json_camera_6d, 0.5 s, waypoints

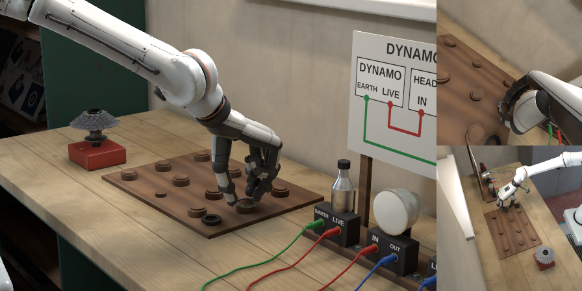R 48 92 1418, 2 94 33, 80 -21 55, 30, tips 21 42 176, 33 93 178, 9 93 177, -14 59 88, -30 55 80. Camera 581, -1 -95 -31
{"arm": {"position": [0.048, 0.092, 1.418], "rotation": [-0.593, -0.257, 0.763, 0.805, -0.215, 0.553], "gripper": 0.030, "thumb": [0.021, 0.042, 0.176], "index": [0.033, 0.093, 0.178], "middle": [0.009, 0.093, 0.177], "ring": [-0.014, 0.059, 0.088], "little": [-0.030, 0.055, 0.080]}}

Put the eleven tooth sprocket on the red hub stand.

{"arm": {"position": [0.056, 0.093, 1.422], "rotation": [-0.593, -0.257, 0.763, 0.805, -0.215, 0.553], "gripper": 0.036, "thumb": [0.021, 0.038, 0.176], "index": [0.033, 0.094, 0.178], "middle": [0.009, 0.095, 0.178], "ring": [-0.014, 0.057, 0.093], "little": [-0.030, 0.055, 0.084]}}
